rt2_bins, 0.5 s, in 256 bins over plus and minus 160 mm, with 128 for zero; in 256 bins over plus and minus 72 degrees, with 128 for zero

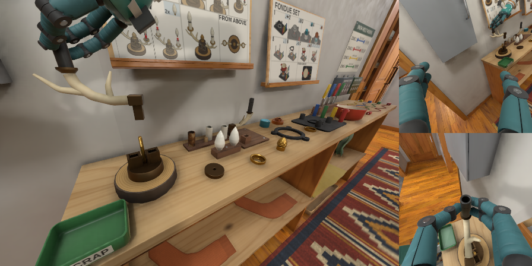R 486 18 1109, 29 80 -53, 94 -34 0, 10, tips 0 -14 144, 12 12 146, -12 14 147. L 169 443 1156, 88 -43 -20, -47 -78 -41, 126, tips 0 75 145, 12 -74 147, -12 -74 147. Base. Head -29 25. Camera 189 -45 1071, 79 -45 -42, -49 -87 0

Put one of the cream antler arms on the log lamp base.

0 121 166 81 128 128 158 255 128 128 128 128 128 128 128 128 128 128 128 128 128 128 128 0 128 128 128 128 128 128 128 128 128 128 128 128 128 128
